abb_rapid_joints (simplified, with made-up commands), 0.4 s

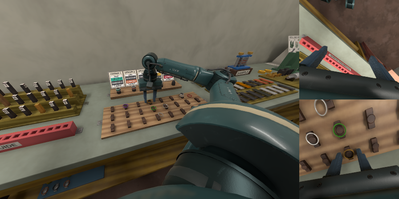R joints 79 79 -67 109 -88 102 -115, 394 -401 13, 0 0 -100, 58 81 0, 38. L joints 142 37 -116 91 129 -98 47, 427 196 207, 0 0 -100, 0 100 0, 110. Torso joints 334. Base. Head -48 35. Camera 89 -65 333, 55 -60 -57, -74 -67 0
T_ROB_R: MoveAbsJ [79.2,78.7,-67.1,108.7,-88.0,102.1,-114.5], v10, fine, tool0;
T_ROB_R: g_MoveTo 38.2;
T_ROB_L: MoveAbsJ [141.9,37.3,-116.1,91.4,129.4,-98.1,47.5], v10, fine, tool0;
T_ROB_L: g_MoveTo 110.0;
Set_torso [334.0];
Set_base [0.0,0.0,0.0];
Set_head [-47.6,35.0];

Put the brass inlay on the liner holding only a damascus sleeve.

T_ROB_R: g_MoveTo 25.2;
Set_base [0.1,0.1,0.0];
